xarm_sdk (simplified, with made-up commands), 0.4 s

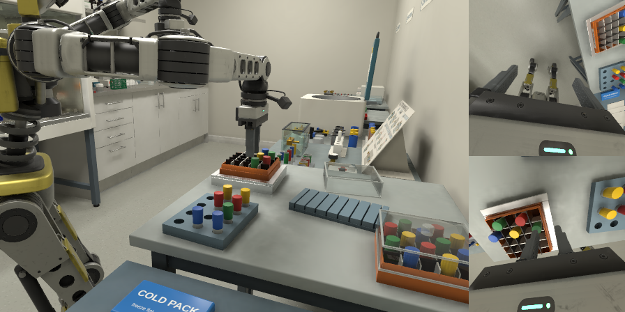R 498 -299 111, 0 0 -100, -78 -62 0, 32. L 403 27 326, 0 0 -100, 0 -100 0, 110. Base. Camera 25 -983 337, 50 82 -28, 86 -51 3
right.set_servo_cartesian([498.1, -298.8, 110.8, -180.0, -0.1, -51.5])
right.set_gripper_position(246)
left.set_servo_cartesian([402.7, 27.5, 325.6, 179.9, 0.0, 0.0])
left.set_gripper_position(850)
base.move(0.0, 0.0, 0.0)

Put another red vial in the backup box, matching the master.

right.set_servo_cartesian([400.4, -366.6, 113.3, -179.9, 0.0, -51.6])
left.set_servo_cartesian([402.2, 26.6, 325.9, 180.0, 0.0, 0.0])
base.move(0.2, 0.0, 0.0)
